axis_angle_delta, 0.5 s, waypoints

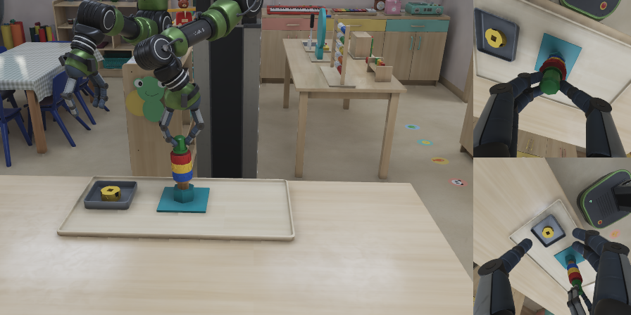R 493 -340 253, 0 0 -100, -87 49 1, 63, tips 0 -41 146, 12 39 147, -12 39 146. L 553 -84 188, 1 -7 -100, -25 97 -7, 20, tips 0 17 144, 12 -21 146, -12 -17 146. Base. Camera 1701 101 671, -91 -3 -42, -4 100 1

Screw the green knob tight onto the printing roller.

right position: 0.0 0.0 0.0; gripper: 6.3; thumb: 0.0 0.0 0.0; index: 0.0 0.1 0.0; middle: 0.0 0.1 0.0
left position: -0.1 -0.3 -0.3; rotation: 0.00 -0.01 -1.00 79.4; gripper: 0.5; thumb: 0.0 -2.8 -1.4; index: 0.0 3.0 -1.5; middle: 0.0 2.2 -0.9
base: 0.0 0.0 0.0
